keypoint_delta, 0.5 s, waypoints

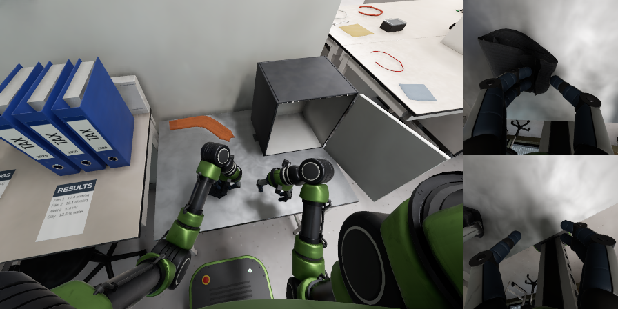R 153 674 289, -8 100 3, 95 9 -31, 63, tips 0 -41 146, 12 39 147, -12 39 147. L -30 731 346, -20 98 4, 96 21 -16, 29, tips 0 23 146, 12 -22 147, -12 -22 147. Base. Head -10 55. Camera 1595, 0 82 57, 100 0 0

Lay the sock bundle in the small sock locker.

R493501503495499501504500499t500500500i500500500m500500500 L505454497498499502506502498t500499500i500501500m500500500 B500500500
